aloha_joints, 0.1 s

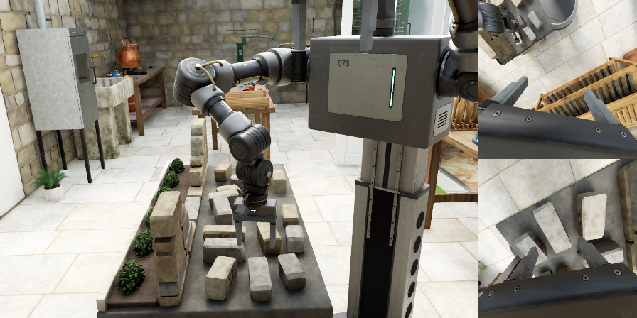R joints 91 14 -126 111 -56 -11 -30, 422 -139 144, -1 0 -100, 54 -84 0, 78. L joints 147 -6 -145 60 -84 76 129, 544 140 671, 0 0 -100, 0 100 0, 110. Torso joints 812. Base. Camera 1130 490 702, -68 -66 -32, -69 73 -3
[2.557, -0.104, -2.527, 1.055, -1.468, 1.319, 2.253, 1.00, 1.582, 0.250, -2.201, 1.935, -0.975, -0.192, -0.516, 0.71, 0.812, 0.000, 0.000, 0.000]

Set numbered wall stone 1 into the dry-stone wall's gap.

[2.556, -0.100, -2.518, 1.057, -1.472, 1.312, 2.255, 1.00, 1.484, 0.218, -2.211, 1.847, -0.948, -0.249, -0.767, 0.71, 0.812, 0.000, 0.000, 0.000]
